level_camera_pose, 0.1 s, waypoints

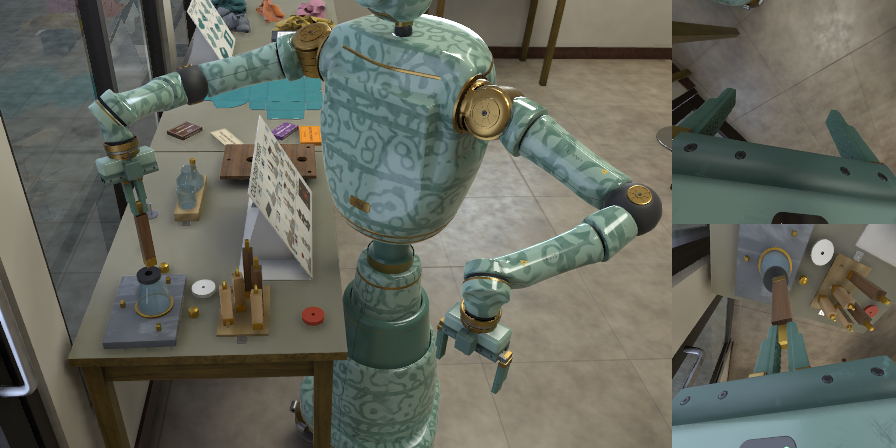R -401 752 1107, 14 98 -17, 81 -1 58, 9. L 269 878 787, 0 100 0, 75 0 -66, 110. Base. Camera 1051, 2 58 82, 100 -3 0
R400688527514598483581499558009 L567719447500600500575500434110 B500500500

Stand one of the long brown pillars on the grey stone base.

R389689523508598482592500540000
